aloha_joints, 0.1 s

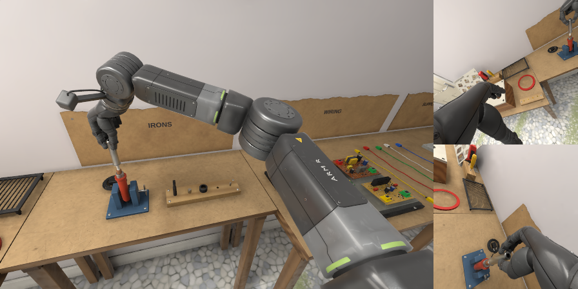R joints 106 19 -83 67 79 -69 25, 644 -37 257, 0 -2 -100, 90 44 0, 9, tips 15 32 124, 24 54 126, 6 59 125, -10 43 56, -22 42 51. L joints 32 108 12 108 107 -86 21, 357 431 392, 0 0 -100, -100 0 0, 96, tips 15 12 123, 21 -106 124, 4 -106 125, -13 -107 122, -28 -104 102. Torso joints 230. Base. Head -31 28. Camera 122 -45 558, 71 -45 -54, -51 -86 5
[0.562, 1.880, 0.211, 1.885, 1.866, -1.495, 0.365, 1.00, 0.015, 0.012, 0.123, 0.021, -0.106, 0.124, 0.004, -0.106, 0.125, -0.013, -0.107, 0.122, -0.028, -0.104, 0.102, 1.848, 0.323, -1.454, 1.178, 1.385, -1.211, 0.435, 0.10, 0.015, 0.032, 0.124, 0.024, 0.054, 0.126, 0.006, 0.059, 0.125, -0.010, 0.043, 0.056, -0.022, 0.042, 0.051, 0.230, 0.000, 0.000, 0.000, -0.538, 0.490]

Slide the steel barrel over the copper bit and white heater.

[0.562, 1.880, 0.211, 1.885, 1.866, -1.495, 0.365, 1.00, 0.015, 0.012, 0.123, 0.021, -0.106, 0.124, 0.004, -0.106, 0.125, -0.013, -0.107, 0.122, -0.028, -0.104, 0.102, 1.844, 0.330, -1.454, 1.186, 1.382, -1.206, 0.439, 0.00, 0.016, 0.040, 0.122, 0.023, 0.051, 0.124, 0.006, 0.054, 0.123, -0.011, 0.043, 0.055, -0.021, 0.041, 0.051, 0.230, 0.000, 0.000, 0.000, -0.537, 0.490]
